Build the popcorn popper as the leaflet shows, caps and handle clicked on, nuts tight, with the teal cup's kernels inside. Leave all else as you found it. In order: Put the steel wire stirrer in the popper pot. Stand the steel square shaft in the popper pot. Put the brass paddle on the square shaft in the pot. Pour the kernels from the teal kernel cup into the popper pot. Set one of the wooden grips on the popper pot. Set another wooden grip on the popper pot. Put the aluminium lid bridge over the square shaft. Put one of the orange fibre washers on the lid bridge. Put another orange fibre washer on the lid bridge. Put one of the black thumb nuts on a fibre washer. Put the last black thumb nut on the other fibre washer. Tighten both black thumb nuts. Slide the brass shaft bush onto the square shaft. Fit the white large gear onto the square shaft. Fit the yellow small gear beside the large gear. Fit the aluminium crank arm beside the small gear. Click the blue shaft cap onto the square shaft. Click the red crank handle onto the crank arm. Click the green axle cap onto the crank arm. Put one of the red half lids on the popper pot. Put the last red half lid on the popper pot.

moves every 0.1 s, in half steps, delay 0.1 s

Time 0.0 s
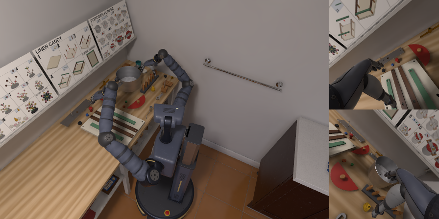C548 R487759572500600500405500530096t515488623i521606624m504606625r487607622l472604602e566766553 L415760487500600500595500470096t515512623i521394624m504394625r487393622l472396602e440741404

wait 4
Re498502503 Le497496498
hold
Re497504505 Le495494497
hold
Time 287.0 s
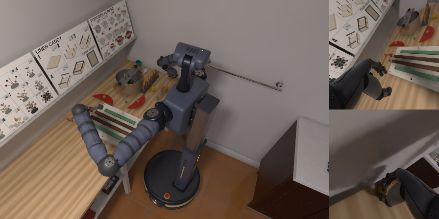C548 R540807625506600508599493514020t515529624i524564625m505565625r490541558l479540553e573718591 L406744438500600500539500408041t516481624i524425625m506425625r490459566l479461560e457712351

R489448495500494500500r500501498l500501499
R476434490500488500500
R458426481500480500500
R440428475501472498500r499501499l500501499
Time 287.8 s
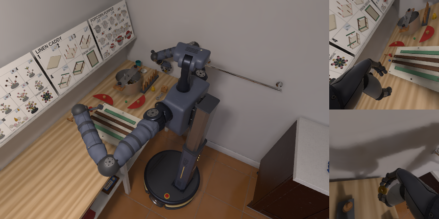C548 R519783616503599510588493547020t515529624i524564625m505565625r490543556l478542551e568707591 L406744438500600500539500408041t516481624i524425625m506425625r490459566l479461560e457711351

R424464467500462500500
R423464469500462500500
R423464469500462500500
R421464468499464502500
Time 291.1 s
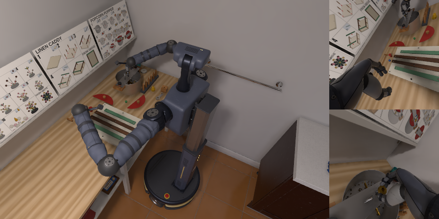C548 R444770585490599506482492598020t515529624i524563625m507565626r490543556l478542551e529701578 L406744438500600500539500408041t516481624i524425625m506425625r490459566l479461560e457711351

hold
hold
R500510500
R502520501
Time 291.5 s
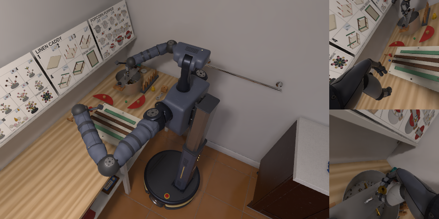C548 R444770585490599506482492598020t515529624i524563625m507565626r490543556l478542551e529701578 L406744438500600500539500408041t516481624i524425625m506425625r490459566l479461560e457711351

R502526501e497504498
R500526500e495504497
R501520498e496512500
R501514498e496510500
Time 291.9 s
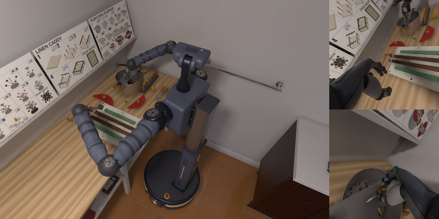C548 R444775586490599506482492598020t515529624i524563625m507565626r490543556l478542551e528703578 L406744438500600500539500408041t516481624i524425625m506425625r490459566l479461560e457711351

hold
hold
hold
hold
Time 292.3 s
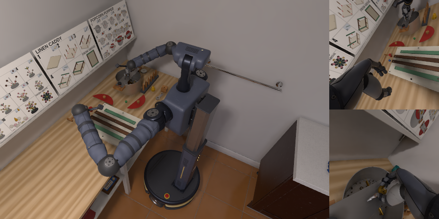C548 R444776585490599507482492598020t515529624i524563625m507565625r490543556l478542551e527703578 L406744438500600500539500408041t516481624i524425625m506425625r490459566l479461560e457711351

R500498500
R500496500
R500496500t503523493
hold
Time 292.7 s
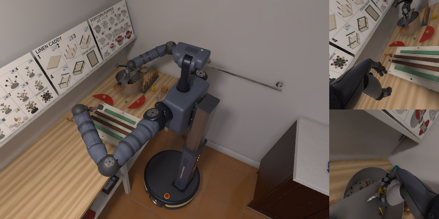C548 R444776585490599506482492598020t515529624i524563625m507565626r490543556l478542551e527703578 L406744438500600500539500408041t516481624i524425625m506425625r490459566l479461560e457711351

R499502497
R499504497
R500504500
R500502500
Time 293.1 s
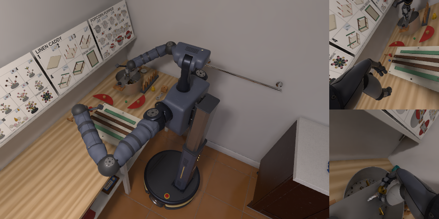C548 R444776585490599506482492598020t516529625i524563625m507565625r490543556l478542551e527704578 L406744438500600500539500408041t516481624i524425625m506425625r490459566l479461560e457711351

hold
hold
R500498500
R500494500
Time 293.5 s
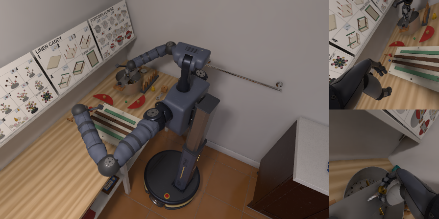C548 R444776585490599506482492598020t516529625i524563625m507565625r490543556l478542551e527704578 L406744438500600500539500408041t516481624i524425625m506425625r490459566l479461560e457711351

R501494503
R501494503
R501498503
R501502503
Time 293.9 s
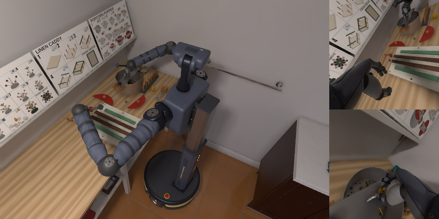C548 R444775585490599506482492598020t516529625i524563625m507565625r490543556l478542551e528703578 L406744438500600500539500408041t516481624i524425625m506425625r490459566l479461560e457711351

R501506503
R502506501
hold
hold
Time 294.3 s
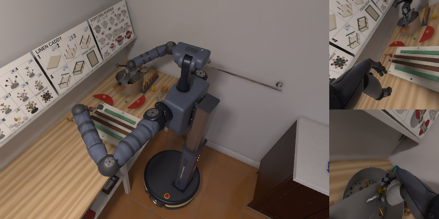C548 R444776586490599507482492598020t516529625i524563625m507565625r490543556l478542551e528704578 L406744438500600500539500408041t516481624i524425625m506425625r490459566l479461560e457711351

hold
hold
R500500500
R500496500
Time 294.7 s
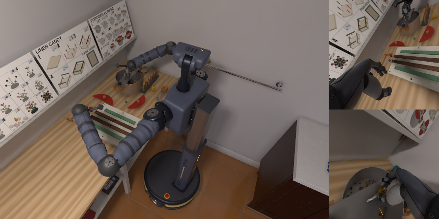C548 R444776586490599507482492598020t516529625i524563625m507565625r490543556l478542551e528704578 L406744438500600500539500408041t516481624i524425625m506425625r490459566l479461560e457711351

R500496500
R500494500
R498498499
R498502499
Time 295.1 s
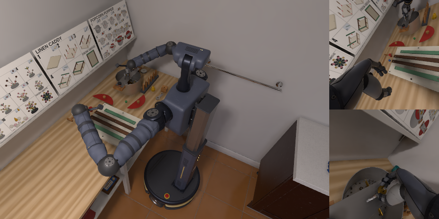C548 R444775586490599506482492598020t516529625i524563625m507565625r490543556l478542551e528703578 L406744438500600500539500408041t516481624i524425625m506425625r490459566l479461560e457711351

R498506499
Rt503523492i498489497m499488495
R500504500
hold
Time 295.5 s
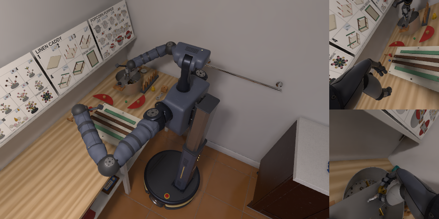C548 R444776586490599507482492598020t516529625i524563625m507565625r490543556l478542551e527704578 L406744438500600500539500408041t516481624i524425625m506425625r490459566l479461560e457711351

hold
hold
R500502500
R500498500
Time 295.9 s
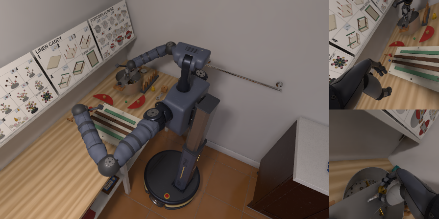C548 R444776586490599507482492598020t517529625i524563625m507565625r490543556l478542551e527704578 L406744438500600500539500408041t516481624i524425625m506425625r490459566l479461560e457711351

R500496500
R502494501
hold
R503498499t500523492
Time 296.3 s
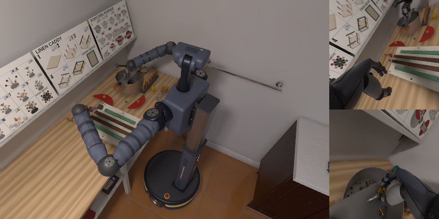C548 R444776586490599506482492598020t517529625i524564626m507565625r490543556l478542551e528704578 L406744438500600500539500408041t516481624i524425625m506425625r490459566l479461560e457711351

R503502499
R503504499
R502506501
R500504500
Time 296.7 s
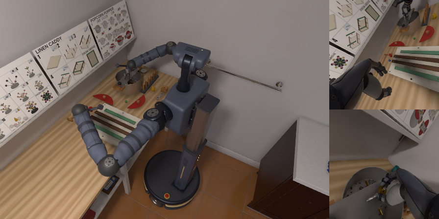C548 R444776585490599506482492598020t516529625i524564626m507565625r490543556l478542551e528704578 L406744438500600500539500408041t516481624i524425625m506425625r490459566l479461560e457711351

hold
hold
R500500500
R500496500
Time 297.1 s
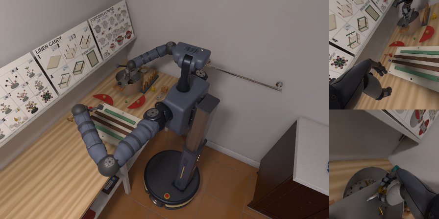C548 R444776585490599507482492598020t516529625i524563625m507565625r490543556l478542551e528704578 L406744438500600500539500408041t516481624i524425625m506425625r490459566l479461560e457711351

R500494500
hold
R497498501
R497502501
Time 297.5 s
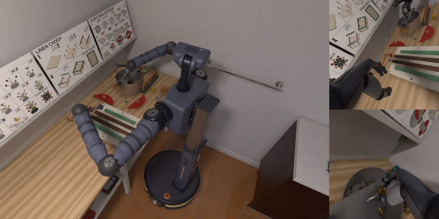C548 R444775586490599506482492598020t516529625i524563625m507565625r490543556l478542551e528704578 L406744438500600500539500408041t516481624i524425625m506425625r490459566l479461560e457711351

R500504500
R500506500
hold
hold
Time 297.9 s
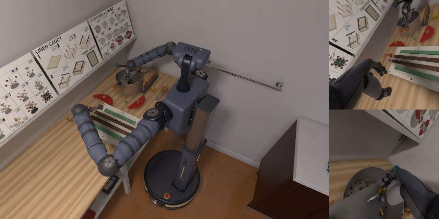C548 R444776586490599507482492598020t516529625i524563625m507565625r490543556l478542551e528704578 L406744438500600500539500408041t516481624i524425625m506425625r490459566l479461560e457711351

hold
hold
R500500500
R500496500
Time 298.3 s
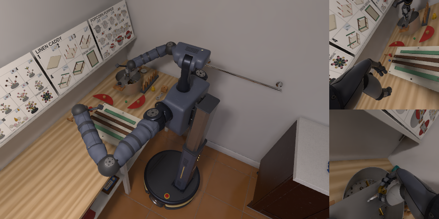C548 R444776586490599507482492598020t516529625i524563625m507565625r490543556l478542551e528704578 L406744438500600500539500408041t516481624i524425625m506425625r490459566l479461560e457711351

R500494500
R503494499
R503498499
R503502499
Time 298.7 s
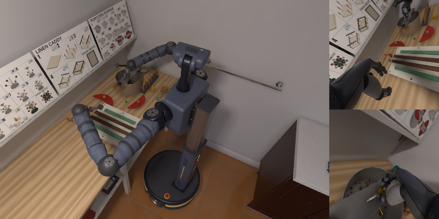C548 R444775585490599506482492598020t516529625i524563625m507565625r490543556l478542551e528704578 L406744438500600500539500408041t516481624i524425625m506425625r490459566l479461560e457711351

R501506498e495498497
R500506500
hold
hold
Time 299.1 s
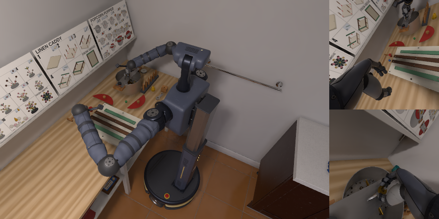C548 R444776585490599507482492598020t516529625i524563626m507565625r490543556l478542551e528704578 L406744438500600500539500408041t516481624i524425625m506425625r490459566l479461560e457711351

hold
R500500500
R500496500
R498494499
